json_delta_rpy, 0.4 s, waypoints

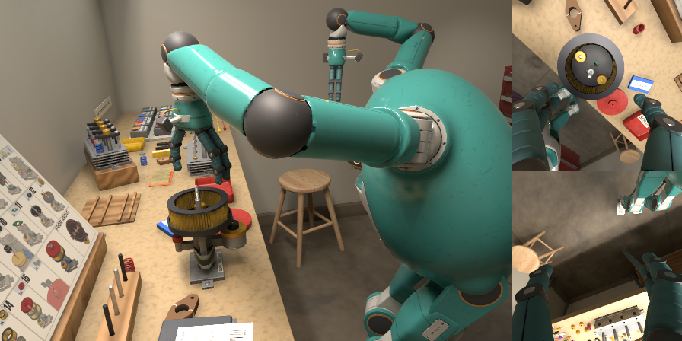R 247 -401 1082, 0 0 -100, 0 100 0, 126, tips 0 -75 146, 12 74 147, -12 74 147. L 464 297 1070, -1 -2 -100, 93 -36 0, 109, tips 0 64 146, 12 -62 147, -12 -63 147. Base. Camera 125 1020 1374, 27 -89 -37, -96 -26 -6

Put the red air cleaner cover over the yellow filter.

{"right": {"position": {"x": 0.3, "y": -0.2, "z": 0.0}}, "left": {"position": {"x": 10.3, "y": -96.6, "z": -33.8}, "rotation": {"roll": 0.5, "pitch": -0.2, "yaw": -0.4}, "grip": 0.67, "thumb": {"thumb_x": 0.0, "thumb_y": -10.1, "thumb_z": 0.2}, "index": {"index_x": 0.0, "index_y": 16.9, "index_z": 0.1}, "middle": {"middle_x": 0.0, "middle_y": 16.8, "middle_z": 0.0}}, "base": {"forward": 0.2, "left": 0.0, "turn_left": 0.0}}
